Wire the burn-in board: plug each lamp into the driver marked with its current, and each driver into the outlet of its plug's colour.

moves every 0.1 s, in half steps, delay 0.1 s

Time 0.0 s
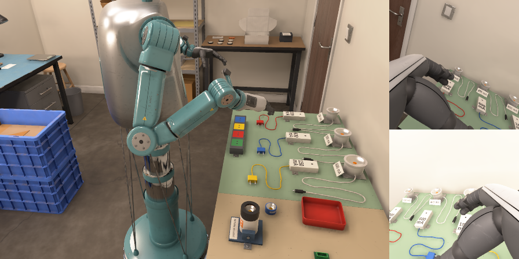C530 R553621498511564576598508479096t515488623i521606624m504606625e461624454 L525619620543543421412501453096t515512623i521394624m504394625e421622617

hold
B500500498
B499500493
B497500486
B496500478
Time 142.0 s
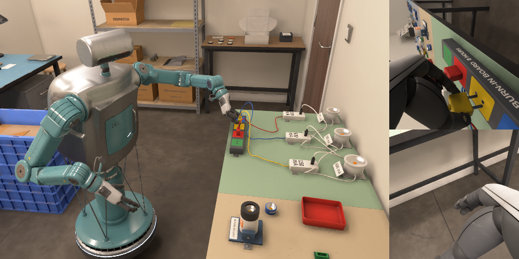C530 R431709483545568558559526424096t515488623i521606624m504606625e330688503 L553678581574567489521493597018t513478624i517433626m506455563e482654665

L500510500t508461485i505537482
Lt509456481i507541478
Lt509452477i510544474
Lt509448472i511548469
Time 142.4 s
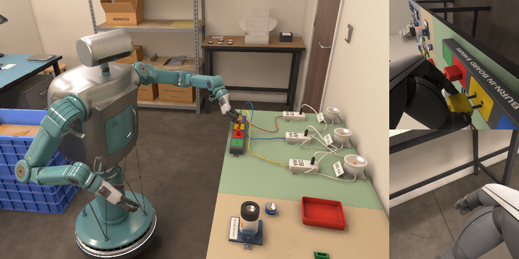C530 R431709483545568558559526424096t515488623i521606624m504606625e330688503 L553678581573567488521494598018t514478624i515434625m506455563e482655665

Lt510446470i512549467
hold
Lt509450473i513553466
L500504500t508454474i513555465
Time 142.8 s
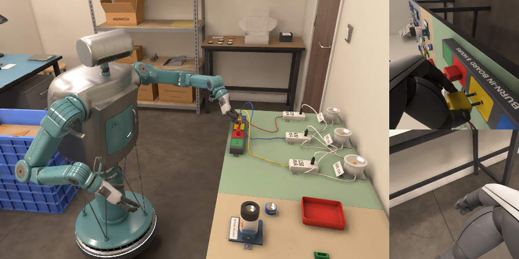C530 R431709483545568558559526424096t515488623i521606624m504606625e330688503 L553678581574567488521494598015t516471623i514428625m506455563e482655665

L498502500t506456476i513557464
L496502498
L496500498
hold
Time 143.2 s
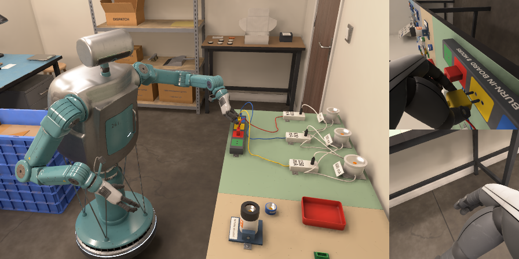C530 R431709483545568558559526424096t515488623i521606624m504606625e330688503 L552678581573567488521494597014t517470623i514427624m506455563e482654665

Lt504459478i512556467
Lt503465484i511552474m500499498
Lt502471488i509547479m500499497
Lt501478493i508541485
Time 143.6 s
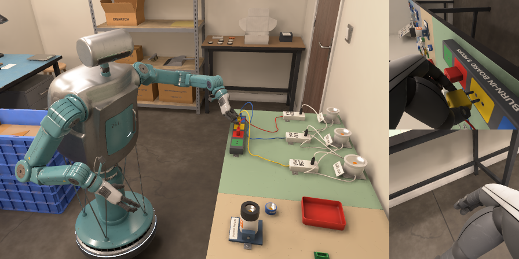C530 R431709483545568558559526424096t515488623i521606624m504606625e330688503 L552678581573567488521494597015t517471623i514427624m506454562e482654665

L502500502500500502500t500482495i506535489m500500499
L505498507500500504500t500477493i505531490m500500501
L507496507499502506500t502471491i505526491
L507496507499502506500
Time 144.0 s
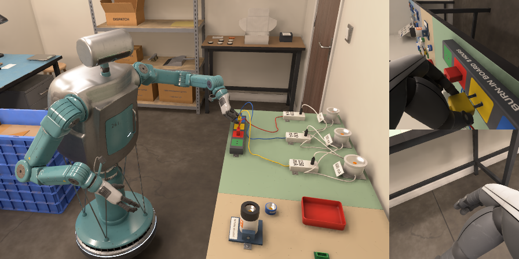C530 R431709483545568558559526424096t515488623i521606624m504606625e330688503 L553678582572569488522494597020t516479625i515434625m506454561e483654665

L506500505
L502504502i501527489m500501501
L500508502t505467488i500533485
L500512502t508462485i501537481
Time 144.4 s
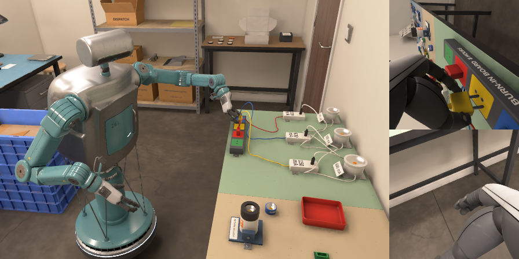C530 R431709483545568558559526424096t515488623i521606624m504606625e330688503 L553677582570570487523495597018t513477624i522434626m506455562e483654665

L500514502t510457481i502541477
L500514500498500502500t512452477i507545473
Lt511448472i510548469
Lt511446470i512549467
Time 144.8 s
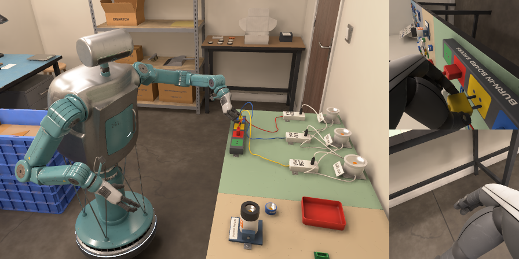C530 R431709483545568558559526424096t515488623i521606624m504606625e330688503 L553678583570570486523496597018t514477624i515433625m506455562e482654665

Lt509448471
Lt508451473i512553466
Lt507454474i513555465
Lt507456476i513557465
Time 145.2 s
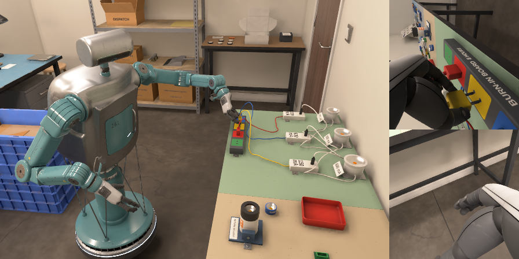C530 R431709483545568558559526424096t515488623i521606624m504606625e330688503 L553678583570570486523496597015t516471623i514427625m506455562e482654665

hold
L500506500
L498504500
L498504500
